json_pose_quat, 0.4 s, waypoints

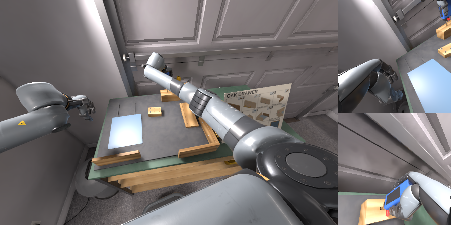R 793 -232 186, 3 -9 -100, 73 -68 8, 36, tips 9 20 122, 25 68 125, 6 75 125, -14 65 120. L 562 205 238, 1 0 -100, -100 1 -1, 30, tips 17 -24 123, 26 -70 125, 6 -70 124, -15 -70 121. Base. Camera 123 -26 635, 62 -22 -75, -33 -94 0
{"right": {"position": [0.793, -0.232, 0.186], "rotation": [0.046, 0.917, 0.396, -0.003], "gripper": 0.036, "thumb": [0.009, 0.020, 0.122], "index": [0.025, 0.068, 0.125], "middle": [0.006, 0.075, 0.125], "ring": [-0.014, 0.065, 0.120]}, "left": {"position": [0.562, 0.205, 0.238], "rotation": [0.003, -0.703, 0.711, -0.003], "gripper": 0.030, "thumb": [0.017, -0.024, 0.123], "index": [0.026, -0.070, 0.125], "middle": [0.006, -0.070, 0.124], "ring": [-0.015, -0.070, 0.121]}, "base": [0.000, 0.000, 0.000]}

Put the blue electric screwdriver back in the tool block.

{"right": {"position": [0.794, -0.232, 0.183], "rotation": [0.045, 0.917, 0.396, -0.005], "gripper": 0.020, "thumb": [0.020, 0.065, 0.104], "index": [0.024, 0.043, 0.115], "middle": [0.006, 0.059, 0.120], "ring": [-0.014, 0.060, 0.119]}, "left": {"position": [0.563, 0.206, 0.238], "rotation": [0.002, -0.703, 0.711, -0.003], "index": [0.026, -0.069, 0.125], "middle": [0.006, -0.070, 0.125]}}
